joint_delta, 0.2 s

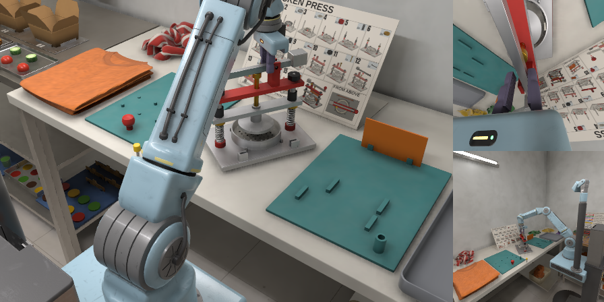R joints -5 38 22 75 -38 83 33, 624 172 1070, 0 -1 -100, 50 87 -1, 22. Torso joints 533. Base. Camera -248 -421 1580, 62 51 -59, 63 -78 -2

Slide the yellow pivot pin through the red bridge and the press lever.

R494498497478493530486500 B500500500
